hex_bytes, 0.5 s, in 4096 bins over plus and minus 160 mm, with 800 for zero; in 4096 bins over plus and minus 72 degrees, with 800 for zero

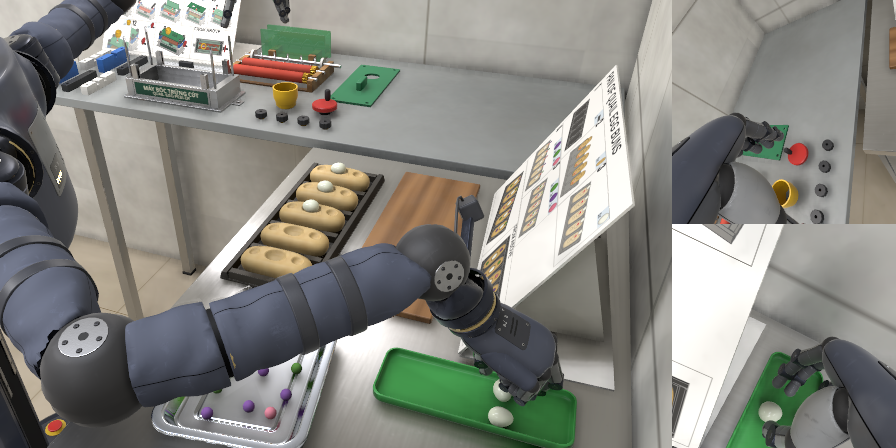R 197 555 506, 3 96 28, 94 7 -34, 33, tips 15 23 124, 24 70 125, 6 70 125, -10 40 66, -21 39 59. L -161 350 1229, 0 100 0, -96 0 -30, 96, tips 15 12 123, 21 -106 124, 4 -106 125, -13 -107 122, -28 -104 102. Camera 605, 0 56 83, 100 1 0

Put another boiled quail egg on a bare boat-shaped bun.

7AB802922802807801A94800800800800800800800800800800800800800800800800800800800800800000800800800800800800800800800800800800800800800
